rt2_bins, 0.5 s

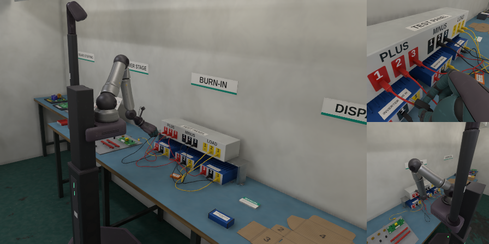R 453 49 175, 51 20 -83, 37 -93 0, 2, tips 16 35 124, 16 59 125, 7 45 63, -10 42 57, -22 41 52. Base. Camera -727 -1516 887, 65 70 -29, 74 -67 5

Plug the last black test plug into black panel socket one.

0 131 35 128 128 129 105 255 128 128 128 128 128 128 128 128 128 128 128 128 128 128 128 128 128 128
